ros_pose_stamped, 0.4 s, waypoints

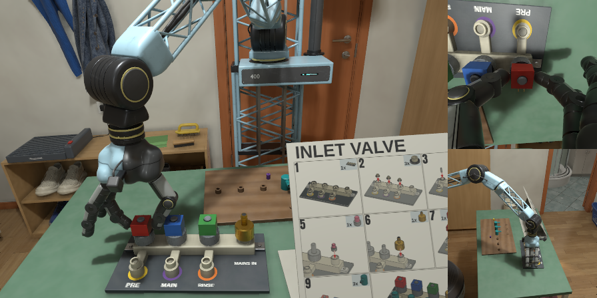R 867 -294 88, 1 -5 -100, 4 -100 5, 38, tips 0 -32 175, 30 96 176, 0 29 178, -30 95 176. Base. Camera 1335 -63 458, -90 -10 -42, -9 99 -6
pose: {position: {x: 0.8669, y: -0.2938, z: 0.0882}, orientation: {x: 1.000, y: 0.021, z: 0.003, w: 0.023}}
gripper: {position: 0.0383}
thumb: {thumb_x: 0.0000, thumb_y: -0.0324, thumb_z: 0.1754}
index: {index_x: 0.0303, index_y: 0.0955, index_z: 0.1760}
middle: {middle_x: 0.0000, middle_y: 0.0293, middle_z: 0.1778}
ring: {ring_x: -0.0303, ring_y: 0.0954, ring_z: 0.1756}
base: {forward: 0.0000, left: 0.0000, turn_left: 0.000}

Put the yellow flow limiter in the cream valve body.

pose: {position: {x: 0.8553, y: -0.2728, z: 0.1213}, orientation: {x: 0.999, y: 0.025, z: 0.002, w: 0.023}}
gripper: {position: 0.0391}
thumb: {thumb_x: 0.0000, thumb_y: -0.0328, thumb_z: 0.1753}
index: {index_x: 0.0303, index_y: 0.1206, index_z: 0.1600}
middle: {middle_x: 0.0000, middle_y: 0.0295, middle_z: 0.1777}
ring: {ring_x: -0.0303, ring_y: 0.1221, ring_z: 0.1589}
base: {forward: -0.0001, left: 0.0000, turn_left: -0.001}
